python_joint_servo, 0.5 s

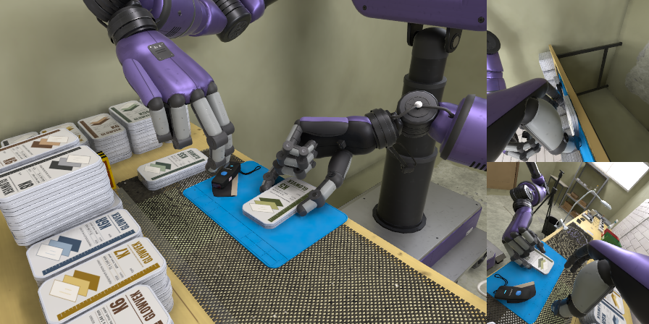R joints 75 4 -44 52 79 -91 -58, 876 -4 925, -3 1 -100, -11 99 2, 107, tips 27 15 218, 41 148 219, 11 149 219, -17 70 116, -37 68 105. L joints 34 39 -63 124 -4 -45 -20, 714 91 780, 88 7 -46, -9 100 -1, 57, tips 24 -24 218, 26 -139 219, 11 -76 118, -17 -71 106, -37 -70 95. Torso joints 410. Camera 1185 604 1288, -49 -70 -51, -80 60 -6
right.servo_j([1.308, 0.075, -0.765, 0.902, 1.387, -1.588, -1.016])
right.gripper.move(0.107)
right.move_thumb(0.027, 0.015, 0.218)
right.move_index(0.041, 0.148, 0.219)
right.move_middle(0.011, 0.149, 0.219)
right.move_ring(-0.017, 0.070, 0.116)
right.move_little(-0.037, 0.068, 0.105)
left.servo_j([0.585, 0.680, -1.103, 2.166, -0.075, -0.791, -0.357])
left.gripper.move(0.057)
left.move_thumb(0.024, -0.024, 0.218)
left.move_index(0.026, -0.139, 0.219)
left.move_middle(0.011, -0.076, 0.118)
left.move_ring(-0.017, -0.071, 0.106)
left.move_little(-0.037, -0.070, 0.095)
torso.move(0.410)

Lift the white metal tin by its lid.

right.servo_j([1.308, 0.075, -0.765, 0.904, 1.387, -1.588, -1.016])
right.move_ring(-0.017, 0.071, 0.116)
right.move_little(-0.036, 0.068, 0.105)
left.servo_j([0.611, 0.682, -1.104, 2.178, -0.042, -0.813, -0.365])
left.gripper.move(0.043)
left.move_thumb(0.028, -0.060, 0.212)
left.move_index(0.030, -0.103, 0.213)
left.move_middle(0.011, -0.078, 0.110)
left.move_ring(-0.017, -0.073, 0.099)
left.move_little(-0.038, -0.074, 0.089)
